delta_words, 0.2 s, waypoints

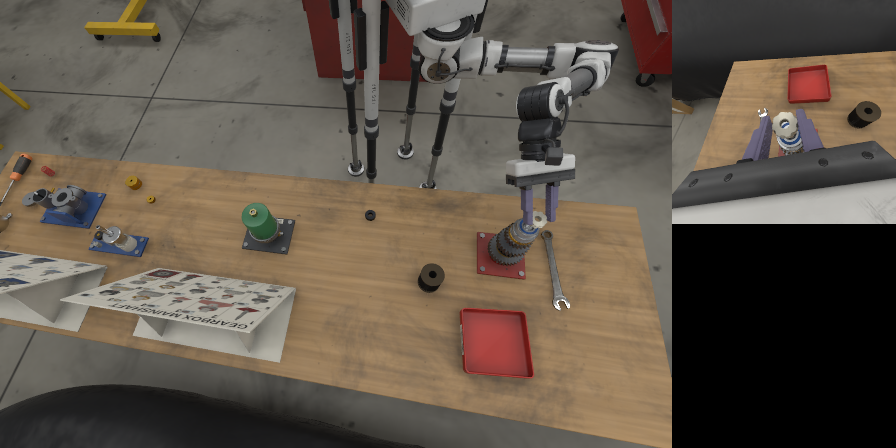R 350 672 307, 9 65 -76, -99 1 -10, 34. Base. Camera 1715, -9 90 42, 99 10 0

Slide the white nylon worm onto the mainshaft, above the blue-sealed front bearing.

R left 1 down 7 away 1 tipaway 0 close 34
